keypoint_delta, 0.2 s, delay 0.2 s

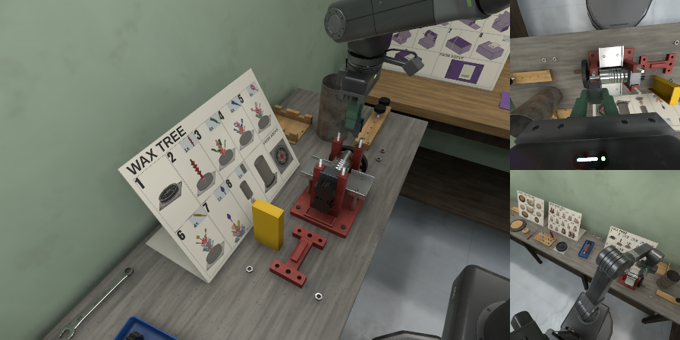R 196 407 574, 0 100 0, -53 0 -85, 26. Camera 626, -3 69 72, 100 5 0

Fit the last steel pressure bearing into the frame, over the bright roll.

R501522499493501491505501510
